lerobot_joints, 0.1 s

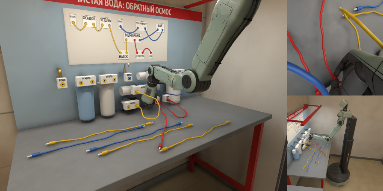R joints 23 23 76 1 -79 -123, 648 -280 56, 35 -68 -65, 8 71 -70, 2, tips 20 40 129, 24 68 131, 8 54 75, -13 52 67. Torso joints 724. Base. Camera -41 609 396, 64 -73 -24, -76 -65 -1
{"j1.pos": 22.7, "j2.pos": 23.4, "j3.pos": 75.7, "j4.pos": 1.0, "j5.pos": -78.9, "j6.pos": -122.5, "grip.pos": 2, "thumb_x.pos": 20.5, "thumb_y.pos": 39.8, "thumb_z.pos": 128.8, "index_x.pos": 24.4, "index_y.pos": 68.2, "index_z.pos": 131.1, "middle_x.pos": 8.1, "middle_y.pos": 53.8, "middle_z.pos": 75.2, "ring_x.pos": -13.4, "ring_y.pos": 52.2, "ring_z.pos": 67.5, "t1.pos": 723.9, "forward.pos": 0.0, "left.pos": 0.0, "turn_left.pos": 0.0}

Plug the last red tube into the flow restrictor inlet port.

{"j1.pos": 22.4, "j2.pos": 23.5, "j3.pos": 75.2, "j4.pos": 0.9, "j5.pos": -78.6, "j6.pos": -122.3, "grip.pos": 0, "thumb_x.pos": 20.5, "thumb_y.pos": 48.8, "thumb_z.pos": 124.8, "index_x.pos": 26.4, "index_y.pos": 60.2, "index_z.pos": 126.1, "middle_x.pos": 8.1, "middle_y.pos": 54.3, "middle_z.pos": 75.6, "ring_x.pos": -13.4, "ring_y.pos": 51.8, "ring_z.pos": 67.0, "t1.pos": 724.0, "forward.pos": 0.0, "left.pos": 0.0, "turn_left.pos": 0.0}
